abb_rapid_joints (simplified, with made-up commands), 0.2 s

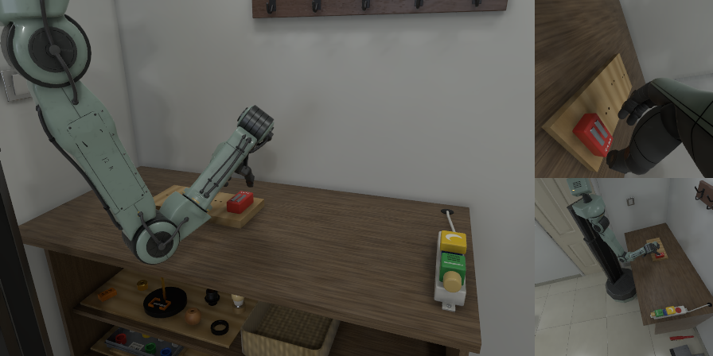R joints -20 12 119 53 -111 -102, 446 303 918, 37 42 -82, -75 66 0, 57, tips 19 18 149, 31 94 150, 8 94 150, -13 49 80. Torso joints 596. Base. Camera 223 -778 1347, 26 90 -36, 96 -29 -3
MoveAbsJ [-19.5,12.5,118.9,52.9,-111.0,-101.6], v10, fine, tool0;
g_MoveTo 56.6;
Set_thumb [19.2,18.4,148.8];
Set_index [30.7,94.1,149.7];
Set_middle [8.2,94.0,149.9];
Set_ring [-13.3,48.5,79.7];
Set_torso [596.2];
Set_base [0.0,0.0,0.0];

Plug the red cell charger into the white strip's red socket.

MoveAbsJ [-20.6,12.0,117.8,52.2,-110.0,-102.3], v80, fine, tool0;
Set_thumb [19.0,18.7,148.9];
Set_index [30.4,94.5,149.6];
Set_middle [8.3,93.4,149.4];
Set_ring [-13.2,48.5,79.8];
